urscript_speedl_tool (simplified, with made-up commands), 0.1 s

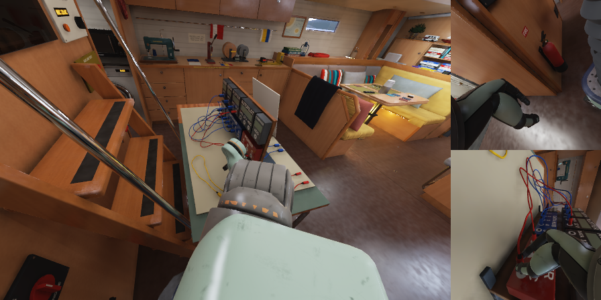R 133 507 536, 63 75 20, -30 0 95, 3, tips 9 26 105, 14 46 106, 6 38 53. L -193 878 -379, 0 100 0, 89 0 -46, 13, tips 13 -21 105, 13 -57 105, 5 -37 62. Base. Head -72 40. Camera 1416, 5 66 75, 100 -8 0

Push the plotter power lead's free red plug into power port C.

right: speedl(in_tool([-0.017, -0.004, 0.002, -0.02, -0.22, 0.01]), a=5)
right: rq_move(255)
right: set_thumb([0.000, 0.000, 0.000])
right: set_index([0.000, 0.000, 0.000])
right: set_middle([0.000, 0.000, 0.000])
left: speedl(in_tool([0.000, 0.000, 0.000, 0.00, 0.00, 0.00]), a=5)
left: rq_move(215)
left: set_thumb([0.000, 0.000, 0.000])
left: set_index([0.000, 0.000, 0.000])
left: set_middle([0.000, 0.000, 0.000])
set_base([0.000, 0.000, 0.00])
set_head([0.00, 0.00])
